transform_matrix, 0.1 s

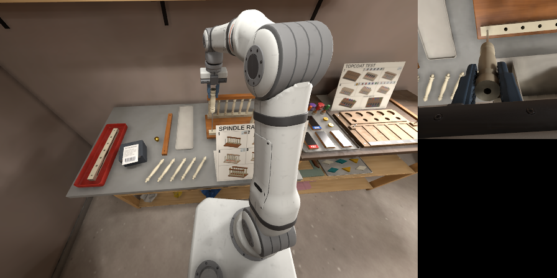R 578 181 313, 0 0 -100, 15 -99 0, 25. Base. Camera -1 156 706, 62 5 -79, 8 -100 0
matrix: 0.989 0.149 -0.003 0.578 0.149 -0.989 -0.001 0.181 -0.003 0.001 -1.000 0.313; gripper: 0.025
base: 0.000 0.000 0.000

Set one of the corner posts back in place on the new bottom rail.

matrix: 0.989 0.149 -0.003 0.578 0.149 -0.989 -0.001 0.181 -0.003 0.001 -1.000 0.306; gripper: 0.000
